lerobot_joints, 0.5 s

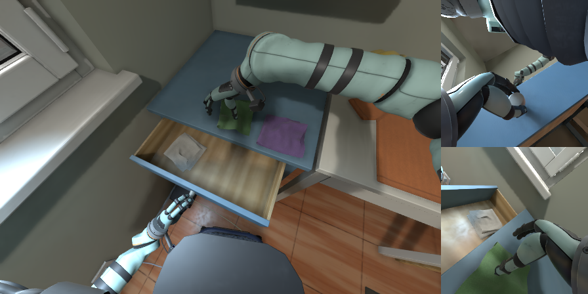R joints 104 40 -72 91 111 -62 7, 552 68 797, 0 0 -100, 15 99 0, 69, tips 12 -1 106, 17 79 106, 4 81 105. L joints -20 25 -18 109 -30 71 1, 303 147 662, 76 -64 -14, -11 8 -99, 27, tips 14 -22 104, 18 -60 105, 3 -63 105. Torso joints 83. Base. Head 9 41. Camera 259 12 1149, 45 11 -89, 14 -99 -6
{"right_j1.pos": 103.6, "right_j2.pos": 39.6, "right_j3.pos": -72.0, "right_j4.pos": 91.0, "right_j5.pos": 111.5, "right_j6.pos": -62.4, "right_j7.pos": 6.7, "right_grip.pos": 86, "right_thumb_x.pos": 12.5, "right_thumb_y.pos": -1.5, "right_thumb_z.pos": 105.6, "right_index_x.pos": 17.4, "right_index_y.pos": 79.4, "right_index_z.pos": 105.8, "right_middle_x.pos": 3.6, "right_middle_y.pos": 81.0, "right_middle_z.pos": 105.2, "left_j1.pos": -20.4, "left_j2.pos": 24.7, "left_j3.pos": -17.9, "left_j4.pos": 109.2, "left_j5.pos": -30.0, "left_j6.pos": 71.2, "left_j7.pos": 0.7, "left_grip.pos": 33, "left_thumb_x.pos": 13.5, "left_thumb_y.pos": -21.9, "left_thumb_z.pos": 104.5, "left_index_x.pos": 18.5, "left_index_y.pos": -59.6, "left_index_z.pos": 105.3, "left_middle_x.pos": 2.9, "left_middle_y.pos": -62.5, "left_middle_z.pos": 104.7, "t1.pos": 83.1, "forward.pos": 0.0, "left.pos": 0.0, "turn_left.pos": 0.0, "pan.pos": 8.7, "tilt.pos": 41.3}

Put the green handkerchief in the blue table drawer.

{"right_j1.pos": 99.0, "right_j2.pos": 39.5, "right_j3.pos": -67.4, "right_j4.pos": 79.6, "right_j5.pos": 122.4, "right_j6.pos": -70.0, "right_j7.pos": -14.1, "right_grip.pos": 88, "right_thumb_x.pos": 12.6, "right_thumb_y.pos": -2.4, "right_thumb_z.pos": 104.5, "right_index_x.pos": 17.6, "right_index_y.pos": 80.9, "right_index_z.pos": 105.6, "right_middle_x.pos": 3.6, "right_middle_y.pos": 81.5, "right_middle_z.pos": 105.2, "left_j1.pos": -20.5, "left_j2.pos": 24.9, "left_j3.pos": -17.6, "left_j4.pos": 109.1, "left_j5.pos": -29.9, "left_j6.pos": 71.4, "left_j7.pos": 0.8, "left_grip.pos": 14, "left_thumb_x.pos": 12.6, "left_thumb_y.pos": -42.0, "left_thumb_z.pos": 97.5, "left_index_x.pos": 16.7, "left_index_y.pos": -44.6, "left_index_z.pos": 100.5, "left_middle_x.pos": 3.8, "left_middle_y.pos": -54.7, "left_middle_z.pos": 102.3, "t1.pos": 83.1, "forward.pos": -0.1, "left.pos": 0.0, "turn_left.pos": 0.0, "pan.pos": 8.6, "tilt.pos": 41.3}
